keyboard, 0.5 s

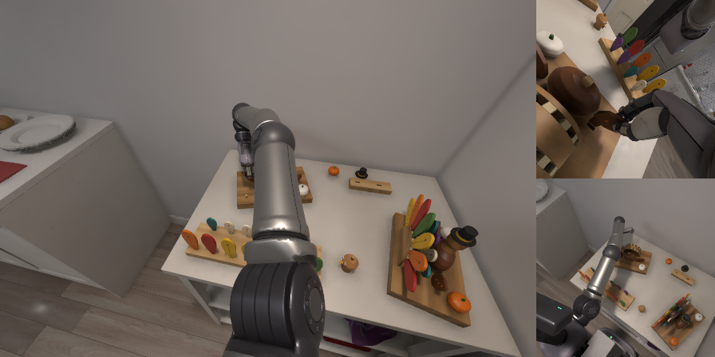R -59 505 525, 0 100 -2, 11 -2 -99, 1, tips 13 33 105, 20 46 105, 5 46 106, -9 36 47. Base. Head -78 45. Camera 1455, 0 71 71, 100 0 0

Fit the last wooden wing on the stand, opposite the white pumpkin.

> f1 x1
